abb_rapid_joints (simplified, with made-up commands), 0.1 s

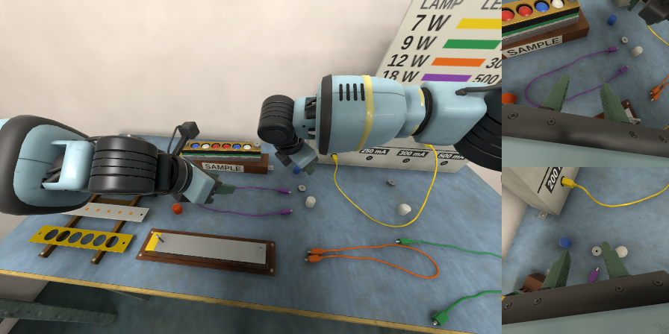R joints 133 18 -107 95 77 -101 -44, 561 -151 114, 27 -49 -83, -88 -47 -2, 49. L joints 127 46 -95 133 60 -58 -122, 471 71 139, 48 -46 -74, -65 -76 5, 50. Torso joints 357. Base. Head 0 46. Camera 212 0 459, 70 0 -72, 0 -100 0
T_ROB_R: MoveAbsJ [133.5,18.4,-106.6,95.2,77.3,-100.8,-43.6], v10, fine, tool0;
T_ROB_R: g_MoveTo 49.0;
T_ROB_L: MoveAbsJ [126.7,46.2,-95.2,133.3,60.0,-57.8,-122.3], v10, fine, tool0;
T_ROB_L: g_MoveTo 49.6;
Set_torso [356.9];
Set_base [0.0,0.0,0.0];
Set_head [0.1,45.7];

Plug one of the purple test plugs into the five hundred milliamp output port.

T_ROB_R: MoveAbsJ [132.5,6.6,-113.9,83.1,86.5,-103.4,-29.4], v500, fine, tool0;
T_ROB_L: MoveAbsJ [127.0,57.4,-98.0,136.0,68.3,-47.3,-145.3], v500, fine, tool0;
Set_torso [359.1];
Set_base [0.0,0.1,0.0];
